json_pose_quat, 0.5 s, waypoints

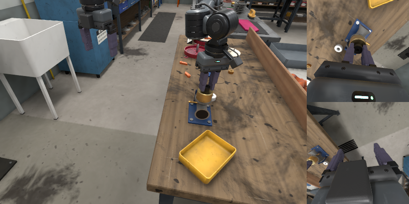R 460 49 249, 0 0 -100, 0 -100 0, 94. L 348 403 139, 0 0 -100, 62 -79 0, 25. Base. Camera 898 453 483, -70 -33 -63, -43 90 1
{"right": {"position": [0.460, 0.049, 0.249], "rotation": [0.000, -1.000, 0.000, 0.000], "gripper": 0.094}, "left": {"position": [0.348, 0.403, 0.139], "rotation": [0.000, -0.945, -0.328, -0.001], "gripper": 0.025}, "base": [0.000, 0.000, 0.000]}

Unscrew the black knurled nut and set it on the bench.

{"right": {"position": [0.460, 0.048, 0.249], "rotation": [0.000, -1.000, 0.000, 0.001]}, "left": {"position": [0.349, 0.402, 0.139], "rotation": [-0.001, -0.946, -0.324, -0.001], "gripper": 0.037}}
